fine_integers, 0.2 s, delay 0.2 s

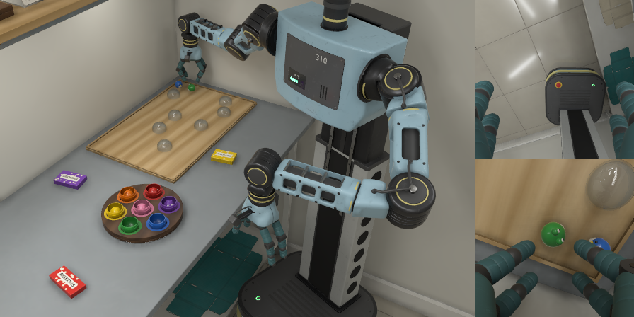R -31 -747 61, 0 0 -100, 71 -71 0, 36, tips 18 -26 131, 19 26 131, -19 26 131, -19 -26 131. L 411 150 135, 0 0 -100, 0 -100 0, 112, tips 19 66 131, 19 -66 131, -19 -66 131, -19 66 131. Base. Camera 1042 808 1051, -52 -61 -59, -77 64 2
-3092,-74696,6068,-28990,-12046,-91,3579,1849,-2606,13093,1857,2592,13125,-1857,2558,13117,-1857,-2568,13130,41059,14978,13529,-31409,-2,34,11170,1857,6612,13103,1857,-6615,13100,-1857,-6615,13100,-1857,6616,13100,0,0,0

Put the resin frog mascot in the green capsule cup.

-3157,-74586,4692,-29015,-12020,-34,3602,1849,-2616,13092,1857,2611,13123,-1857,2576,13116,-1857,-2586,13128,41058,14976,13534,-31423,-1,35,11170,1857,6612,13103,1857,-6616,13100,-1857,-6616,13100,-1857,6616,13100,6,1,-1
